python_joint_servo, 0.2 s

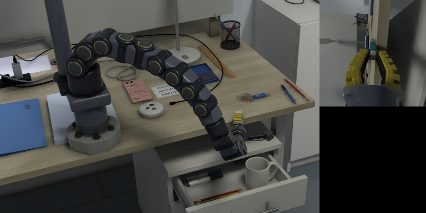R joints 36 35 6 12 71 32 115, 445 -104 268, 45 89 -9, -3 -8 -100, 10. Camera -156 -1345 1170, 23 82 -52, 95 -31 -7
arm.servo_j([0.628, 0.606, 0.102, 0.209, 1.238, 0.567, 2.014])
arm.gripper.move(0.010)

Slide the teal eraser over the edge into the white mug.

arm.servo_j([0.637, 0.611, 0.114, 0.193, 1.221, 0.579, 2.050])
arm.gripper.move(0.009)
